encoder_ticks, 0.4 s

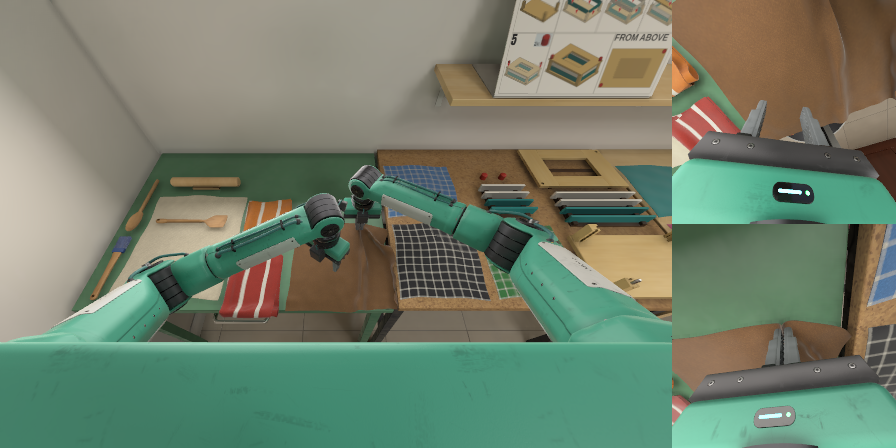R joints 53 19 -75 76 56 -83 54, 613 -78 794, 1 0 -100, 0 -100 0, 3. L joints 39 19 -65 108 45 -105 36, 448 24 864, -1 0 -100, -59 -81 0, 50. Torso joints 725. Base. Head 0 55. Camera 127 0 1505, 57 0 -82, 0 -100 0
2650,2269,1200,2914,2680,1106,2664,3,2490,2263,1308,3276,2555,852,2454,50,725,0,0,2048,2048,2674

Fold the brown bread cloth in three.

2649,2268,1200,2911,2680,1108,2662,5,2508,2232,1230,3295,2563,861,2724,50,726,0,0,2048,2048,2674
